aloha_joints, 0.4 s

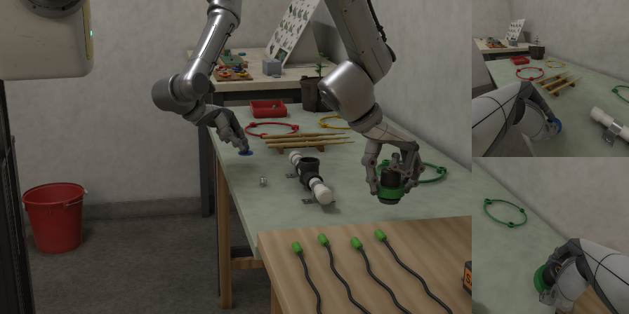R joints 92 51 -125 87 -133 26 -87, 681 -275 71, 0 -1 -100, 100 3 0, 47, tips 13 19 134, 27 82 135, 7 82 135, -11 47 60. L joints 83 24 -122 122 -151 98 28, 481 131 53, 54 -31 -78, -50 -86 0, 0, tips 17 -39 134, 17 -61 135, 7 -47 71, -11 -45 62. Torso joints 771. Camera 150 -1342 500, 20 93 -30, 98 -21 -2
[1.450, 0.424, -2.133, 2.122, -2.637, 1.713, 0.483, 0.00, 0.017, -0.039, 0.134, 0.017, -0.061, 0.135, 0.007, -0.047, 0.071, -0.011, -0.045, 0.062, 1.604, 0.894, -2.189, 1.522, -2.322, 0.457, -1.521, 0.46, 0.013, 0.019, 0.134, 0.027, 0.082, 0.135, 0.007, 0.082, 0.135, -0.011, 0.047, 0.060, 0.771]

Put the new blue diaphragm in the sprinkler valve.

[1.622, 0.449, -2.039, 2.197, -2.533, 1.659, 0.372, 0.00, 0.017, -0.045, 0.132, 0.018, -0.055, 0.133, 0.007, -0.049, 0.068, -0.011, -0.047, 0.060, 1.605, 0.895, -2.189, 1.523, -2.322, 0.457, -1.521, 0.32, 0.022, 0.072, 0.111, 0.023, 0.053, 0.127, 0.006, 0.054, 0.125, -0.011, 0.046, 0.060, 0.771]
